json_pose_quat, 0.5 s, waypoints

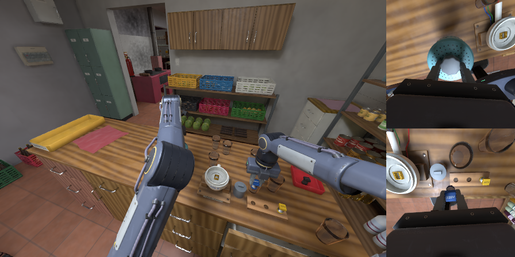R 441 -213 163, 0 0 -100, -12 -99 0, 25. L 553 167 240, 0 -1 -100, -54 -84 1, 46. Base. Camera 61 11 665, 83 11 -54, 13 -99 0
{"right": {"position": [0.441, -0.213, 0.163], "rotation": [0.000, 0.998, -0.058, 0.000], "gripper": 0.025}, "left": {"position": [0.553, 0.167, 0.240], "rotation": [0.004, 0.959, -0.283, -0.001], "gripper": 0.046}, "base": [0.000, 0.000, 0.000]}

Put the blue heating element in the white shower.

{"right": {"position": [0.494, -0.081, 0.170], "rotation": [0.001, 0.997, -0.082, 0.001], "gripper": 0.000}, "left": {"position": [0.554, 0.167, 0.240], "gripper": 0.036}}
